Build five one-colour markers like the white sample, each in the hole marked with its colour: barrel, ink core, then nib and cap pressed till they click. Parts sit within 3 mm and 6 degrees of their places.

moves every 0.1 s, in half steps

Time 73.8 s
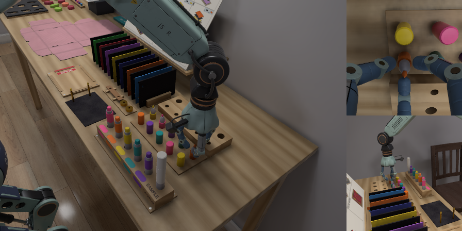C540 R524630372500600500487500599025t500480646i518510647m483510646e453518368

R500512500t500505500i495497500m504498500
Rt500503499i495497498m504498499
Rt500506497i491495495m508495496
Rt500505498i493496497m506496497
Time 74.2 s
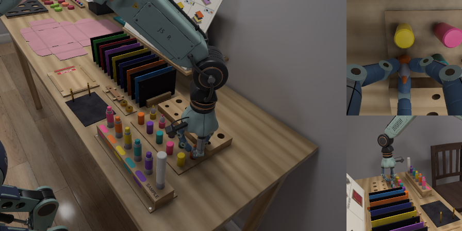C540 R524631372500600500487500599014t500485646i513507646m487508646e453519368

hold
R500498500i495497498
R498482500
R496458500
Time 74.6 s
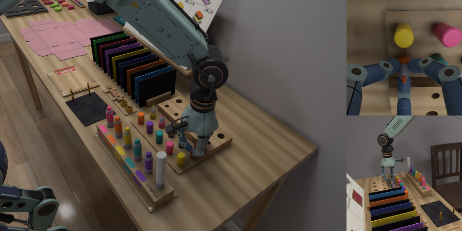C540 R524629372500600500487500599013t500485646i512507646m487507646e452518368

R484432503i495496497
R470416504t500505498
R448418508
R429432511
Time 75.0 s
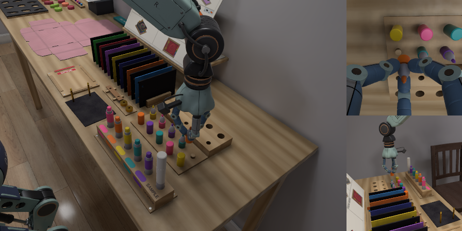C540 R517614373501600500487500599013t500485646i512507646m487507646e443506369

R413446514
R405460517
R403472517i496496498
R401480515
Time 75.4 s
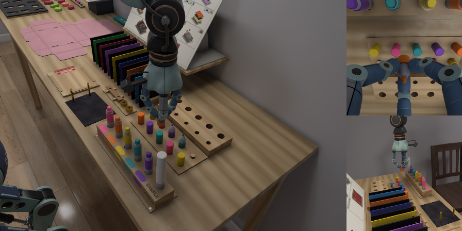C540 R497604376501600500487500599013t500485646i512507646m487507646e427491370

R399488515
R401492517
R413496514
R433500511
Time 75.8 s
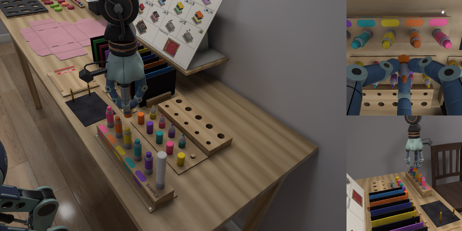C540 R477602379501600500487500599013t500485646i513507646m488507645e411483370

R462504507i495496497
R488504503
R500504500
hold
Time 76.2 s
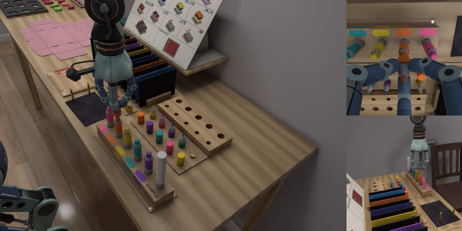C540 R471603380500600500487500599013t500485646i512507646m488507645e408482370

hold
hold
R502508500500498502500
R502516500498498504500
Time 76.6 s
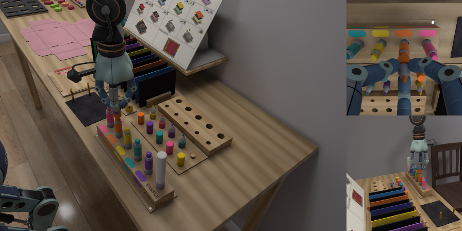C540 R472604380499600500486500599013t500485646i512507646m488507645e409482370

R502520500
R500522502i496496497m504497498
R498522500
R500524500
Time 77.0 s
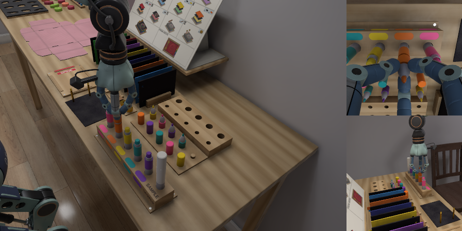C540 R472609380498600499486500599013t500485646i513507646m488507645e413484371

R500528500i496496498
R500530500
R500530500i494497498m504497498
R500524500t500504499
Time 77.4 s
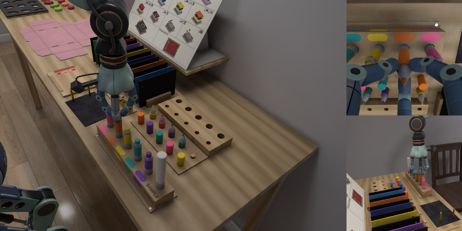C540 R472611380499600499486500599016t500484646i514508646m487508645e415485371

R500506500
R500480500t500507497i491495496m507495497
R500482500i490494495m509495496
R500490500t500509496i489493495m511494495
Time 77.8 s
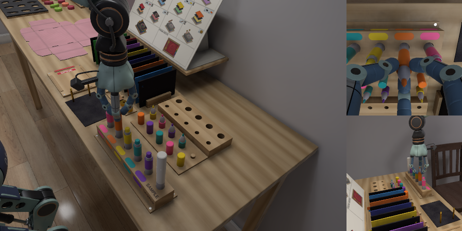C540 R472609380498600499486500599016t500484647i514508646m486508646e413484371

Rt500510496i488493494m512494494
Rt500510495i487492493m512493493
Rt500511495i486491492m513492493
R500506500t500512494i485491491m514492492
R500514500t500511495i486491492
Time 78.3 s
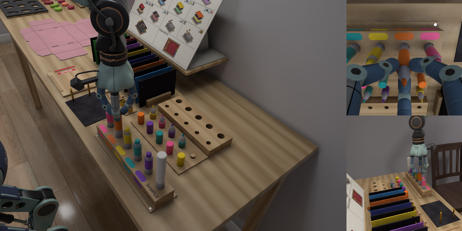C540 R472609380498600499486500599015t500484647i514508646m487508646e414484371

R500512500t500505498i494496497m506496497
Rt500499500i501500500m499500500
R500498500t500497500i502501500m498501500
R500496500t500496500i504502500m496502500
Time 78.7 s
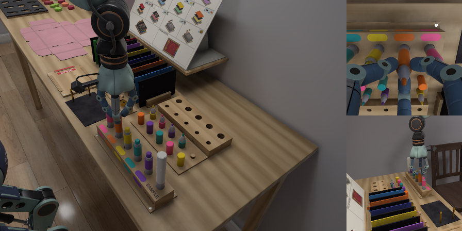C540 R472611380498600499486500599019t500482647i515509647m485509646e415485371

R500476500i503502500
R502448502m498501500
R523442516
R551454537m499501501
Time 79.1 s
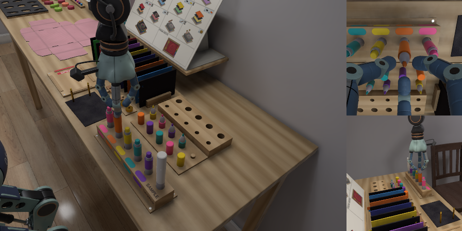C540 R474602381499600500486500599025t500479647i518510647m483510646e410483370

R570478551500500500500
R578498559
R576520557
R572538553502500498500
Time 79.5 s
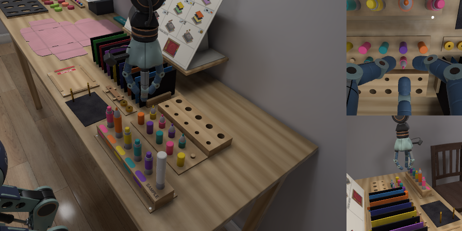C540 R489601393498600499486501599026t500479647i518510647m482511647e421489375

R561560546
R549578535
R530580522
R513572511
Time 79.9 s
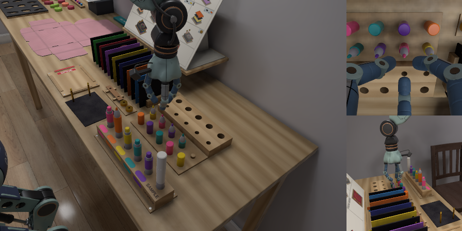C540 R500615401499600500486500599026t500479647i518511647m482511647e435501381

R504546504
R500518500500500498500
hold
hold
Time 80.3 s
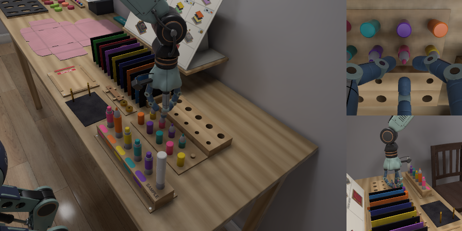C540 R501621402499600500486500599026t500479647i518511647m482511647e437503382

R500518498
R500534498
R500542500
R500538500t500506500i495497500m505497500
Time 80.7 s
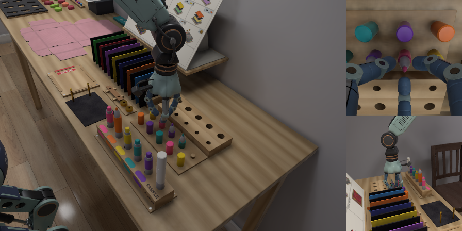C540 R501627401499600500486500599026t500479647i518511647m482511647e440506382

R498528500
R500512500t500505500i495497500
R500504500t500508496i489494494m511493494
Rt500501500i498499500m502499500
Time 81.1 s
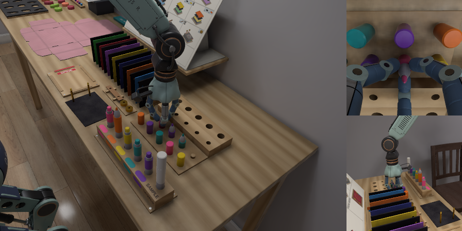C540 R500631401500600500486500599014t500485647i513508647m487508646e441508383

hold
hold
R500484500
R498460500t500501499i499499499
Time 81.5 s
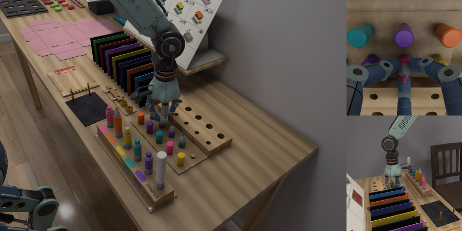C540 R500630401500600500486500599015t500485647i513508647m487508647e441507383

R490432497t500502499m501499499
R477416492
R459414487
R439424482500500500500i498499499
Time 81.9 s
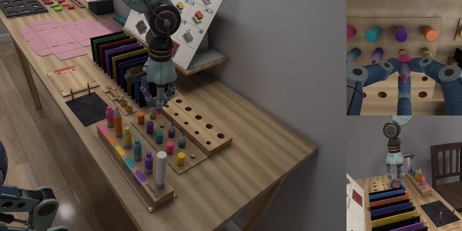C540 R495613400500600500486500599014t500485647i513508647m487508647e431497379

R424442477
R414458472t500502499
R408472470m502499499
R408484472i498498499
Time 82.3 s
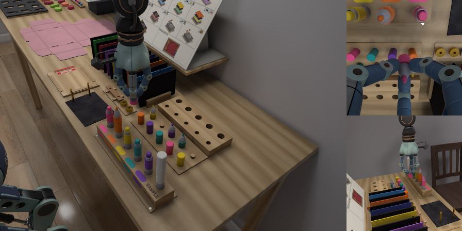C540 R477603394501600500486500599014t500485647i513508647m487508647e414485374

R420492475
R436498480m502498499
R463502489
R490504497
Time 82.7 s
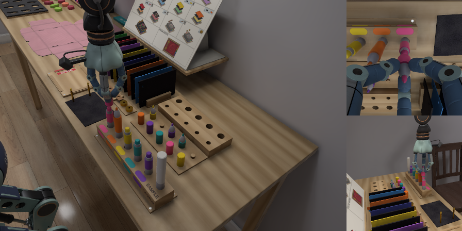C540 R464602390501600500486500599014t500485647i513508647m487507647e403480371

R500504500
Ri497498499
hold
Rt500503499
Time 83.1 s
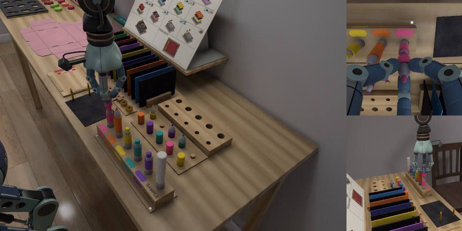C540 R464603390500600500486500599014t500485647i513507647m487507647e404480371

R502502500
R502506500502500500500i497498498
R500512500
R500518498
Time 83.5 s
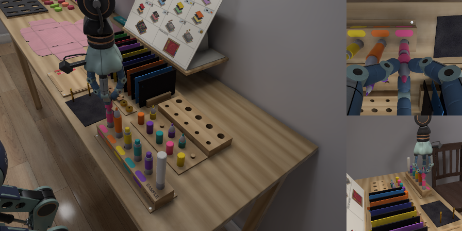C540 R464605389500600501486499599014t500485647i513507647m487507647e405481371

R500522500t500505498i494496497m507496497
R500524500t500514493i483490489m518490489
R500524500t500522487i473484480m527485480
R500528500t500524484i470483476m529483476
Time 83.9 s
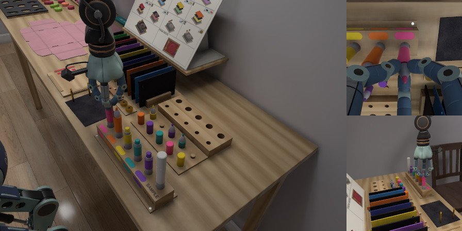C540 R464609390500600501486499599009t500487646i511506645m490506645e408482373

R500530500t500523486i472484479m527484479
R498532498t500524485i471483477m529483477
R500528498t500527482i468482473m531482473
R500512498i467481472m532482472
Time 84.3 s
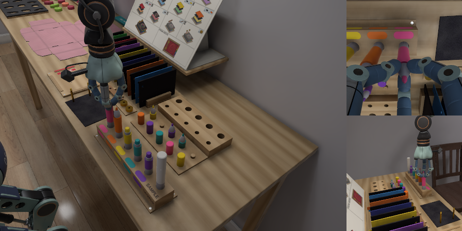C540 R464610390500600502486498599009t500487646i511506645m490506645e409482373

R500496498t500528481
R500494498i467481471m532481471
R500494498
Rt500527482i467481472m531481472
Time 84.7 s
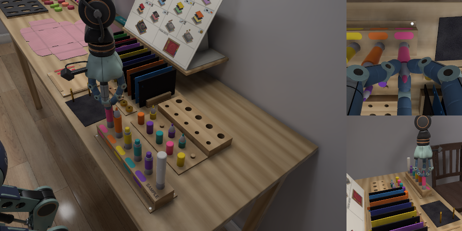C540 R464609389500600501486499599009t500487646i511506645m490506645e408482372

hold
hold
R500504500t500526483i468482473m531482473
R500510500
R502524500
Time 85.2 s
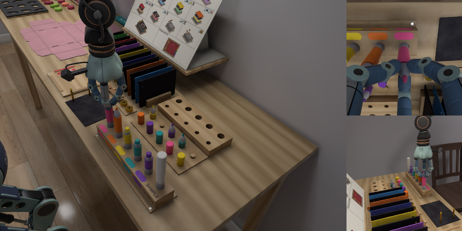C540 R464610390500600501486499599009t500487646i511506645m490506645e408482373

R500534498
R500538498
R500534498t500528481i466481471m532481471
R500516498t500529480i465480469m534480469
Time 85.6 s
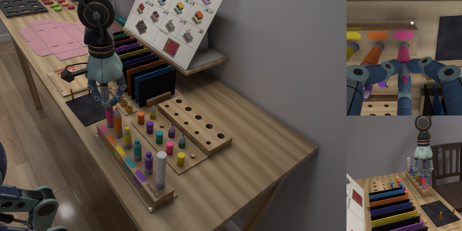C540 R464610390501600502486498599009t500487645i512506645m490506645e409482373

R500496498t500530478i464480467m535480467
R500492498t500530479
Ri464480467m534479467
Rt500529480i464480468m534480468
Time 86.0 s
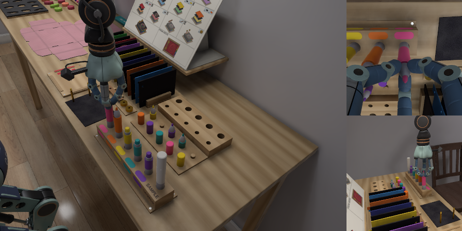C540 R464609389500600501486499599009t500488645i511506645m490507645e408482372

hold
Rt500528481i465480469m533480469
R500502500
R500506500t500522487i472484479m526484479
Rt500508496i490494494m510494494
R502500500t500499500i501500500m499501500
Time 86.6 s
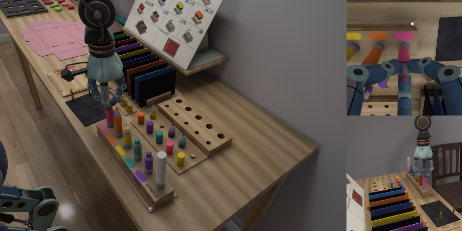C540 R464609390500600501486499599009t500487646i512506645m490506645e408482373

R500496500t500497500i503502500m497502500
R500492500t500496499i504503500m496503500
R506470504t500494500i505503500m494503500
R517450513i504503501m495503501
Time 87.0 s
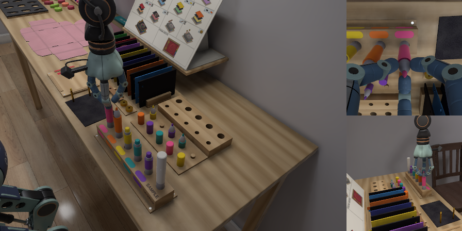C540 R464606390500600501486499599020t500482646i516509646m485509645e406481372

R547464535
R576494555
R589516564
R587530564m499500500
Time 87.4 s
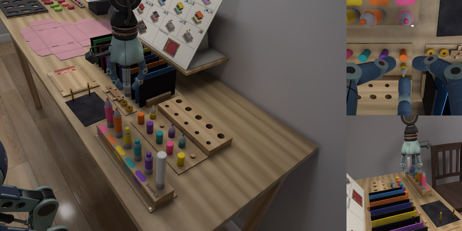C540 R478603400500600500486500599026t500479646i518511646m482511646e415486376

R578550559500502498500
R566568550
R542574531500500498500
R521570515
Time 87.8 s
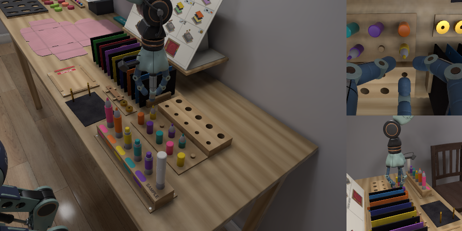C540 R492616411499600500487500599026t500479646i518511646m482511646e430498384

R506542504
R500516500
hold
hold
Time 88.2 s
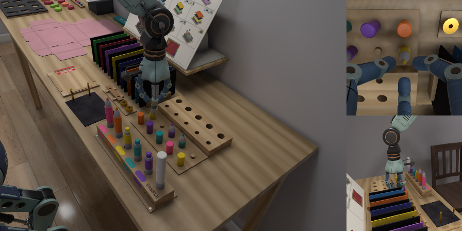C540 R493621411500600500486500599026t500479646i518511646m482511646e433501386

R500518500
R500536500
R500544500
R498538500t500504500i496498500m504498500
